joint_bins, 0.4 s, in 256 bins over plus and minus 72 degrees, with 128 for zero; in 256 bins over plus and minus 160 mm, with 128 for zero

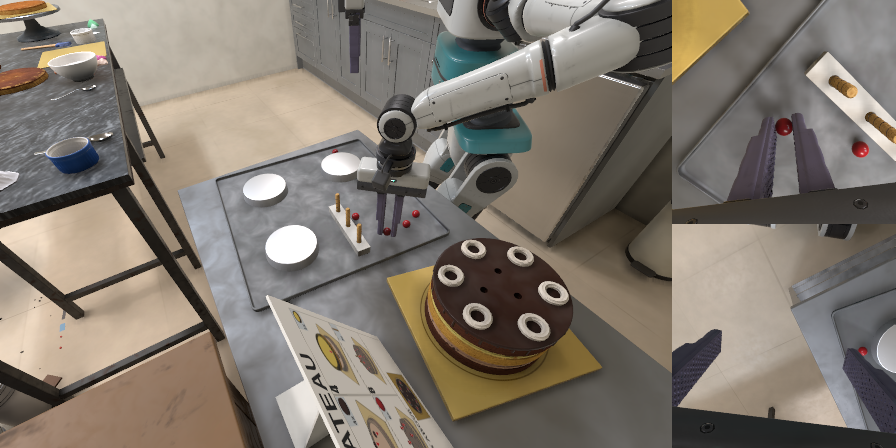R joints 95 16 -79 105 -82 100 -90, 373 -15 218, 0 0 -100, 0 100 0, 128. L joints 41 103 -68 116 -92 62 95, 282 496 36, 0 0 -100, 98 -17 0, 18. Torso joints 355. Base. Camera 332 985 545, 9 -70 -71, -100 -8 -5

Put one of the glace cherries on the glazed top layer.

128 128 128 128 128 128 128 255 134 137 141 133 141 144 124 32 128 128 128 128
